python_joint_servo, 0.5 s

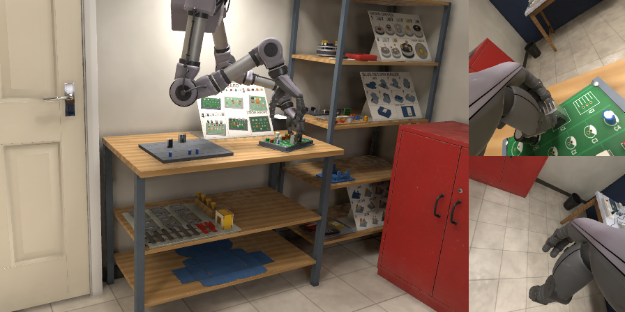R joints -15 3 140 0 -100 0, 314 -287 283, -21 -5 -98, 98 0 -21, 60, tips 15 9 125, 24 84 126, 5 84 125, -14 85 122, -36 84 110. L joints 6 27 70 64 -57 -65, 448 406 62, 2 -4 -100, -75 66 -4, 12, tips 14 -34 124, 22 -61 125, 5 -61 125, -12 -43 56, -28 -40 51. Torso joints 659. Base. Camera 146 -1788 564, 1 96 -27, 100 1 6
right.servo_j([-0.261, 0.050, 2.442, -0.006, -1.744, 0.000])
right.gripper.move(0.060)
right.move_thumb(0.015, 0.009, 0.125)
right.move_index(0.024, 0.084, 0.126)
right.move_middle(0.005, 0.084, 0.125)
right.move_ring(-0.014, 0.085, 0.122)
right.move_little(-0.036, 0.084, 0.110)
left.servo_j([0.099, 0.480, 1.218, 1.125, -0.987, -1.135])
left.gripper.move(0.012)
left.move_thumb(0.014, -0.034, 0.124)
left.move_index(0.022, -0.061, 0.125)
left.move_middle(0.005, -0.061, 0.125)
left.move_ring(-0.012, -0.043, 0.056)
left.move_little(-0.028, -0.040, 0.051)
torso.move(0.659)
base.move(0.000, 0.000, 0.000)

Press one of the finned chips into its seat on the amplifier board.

right.servo_j([-0.262, 0.049, 2.444, -0.006, -1.746, -0.001])
right.move_ring(-0.015, 0.086, 0.122)
left.servo_j([0.100, 0.475, 1.202, 1.127, -0.983, -1.148])
left.gripper.move(0.000)
left.move_thumb(0.017, -0.059, 0.114)
left.move_index(0.021, -0.045, 0.119)
left.move_middle(0.005, -0.048, 0.119)
